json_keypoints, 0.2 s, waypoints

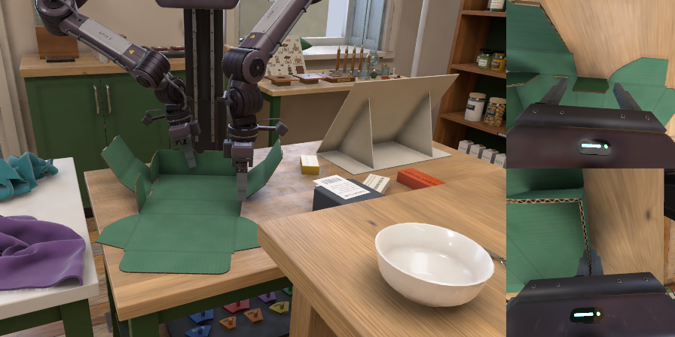R 324 5 41, 0 25 -97, -100 0 0, 3. L 516 150 59, 0 0 -100, 100 -1 0, 90. Base. Camera 1432 162 484, -92 1 -38, 0 100 3
{"right": {"points": [323.7, -24.4, 156.8, 335.3, 5.1, 40.6, 312.8, 5.2, 40.5]}, "left": {"points": [516.6, 149.5, 178.7, 571.0, 149.2, 58.4, 461.1, 150.0, 58.9]}, "base": [0.0, 0.0, 0.000]}

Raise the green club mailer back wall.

{"right": {"points": [324.2, -27.3, 149.3, 334.2, 2.2, 33.0, 314.2, 2.4, 33.1]}, "left": {"points": [516.3, 150.7, 154.7, 571.0, 150.3, 34.6, 461.2, 151.1, 34.8]}, "base": [-0.1, -0.1, 0.000]}
